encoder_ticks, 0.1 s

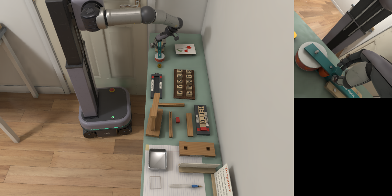R joints 95 4 40 58 -27 -85 -142, 453 -27 49, -4 -4 -100, -99 14 3, 21, tips 13 22 105, 19 55 106, 6 55 106, -9 36 47. Torso joints 803. Base. Camera 234 -1249 1075, 7 61 -79, 99 -11 0
3134,2090,2505,2705,1738,1085,437,21,13,22,105,19,55,106,6,55,106,-9,36,47,803,0,0,2048

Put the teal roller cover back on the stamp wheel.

3145,2094,2508,2715,1742,1083,444,38,13,11,105,19,67,106,5,66,106,-9,35,51,803,0,0,2048
